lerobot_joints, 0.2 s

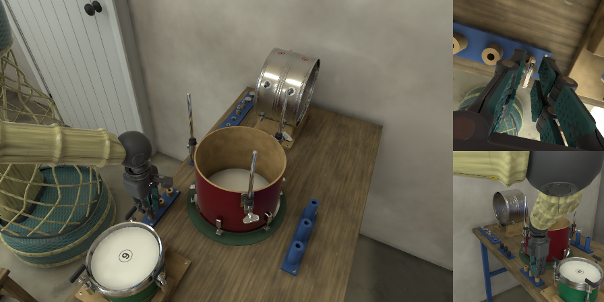R joints 81 62 65 93 84 58 -119, 697 -464 827, 0 1 -100, -45 -89 -1, 18. Torso joints 824. Base. Camera 904 -971 1556, 2 71 -70, 100 0 2
{"j1.pos": 81.4, "j2.pos": 61.6, "j3.pos": 65.5, "j4.pos": 93.2, "j5.pos": 83.5, "j6.pos": 58.1, "j7.pos": -118.8, "grip.pos": 16, "t1.pos": 824.1, "forward.pos": 0.0, "left.pos": 0.0, "turn_left.pos": 0.0}

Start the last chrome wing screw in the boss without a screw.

{"j1.pos": 81.2, "j2.pos": 61.5, "j3.pos": 65.3, "j4.pos": 93.1, "j5.pos": 83.1, "j6.pos": 57.7, "j7.pos": -118.6, "grip.pos": 16, "t1.pos": 824.3, "forward.pos": 0.0, "left.pos": 0.0, "turn_left.pos": 0.0}
